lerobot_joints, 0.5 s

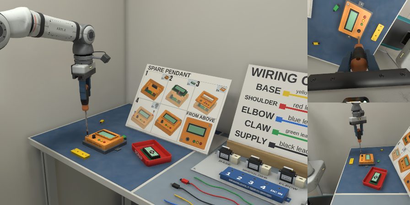R joints -6 12 91 0 77 -108, 547 51 206, 0 0 -100, -92 -40 0, 32. Torso joints 370. Camera -247 -787 566, 79 52 -32, 56 -83 2
{"j1.pos": -6.0, "j2.pos": 12.0, "j3.pos": 90.8, "j4.pos": 0.0, "j5.pos": 77.2, "j6.pos": -107.8, "grip.pos": 29, "t1.pos": 370.0}

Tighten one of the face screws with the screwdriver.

{"j1.pos": -6.0, "j2.pos": 12.2, "j3.pos": 91.5, "j4.pos": 0.0, "j5.pos": 76.4, "j6.pos": -110.4, "grip.pos": 20, "t1.pos": 370.0}
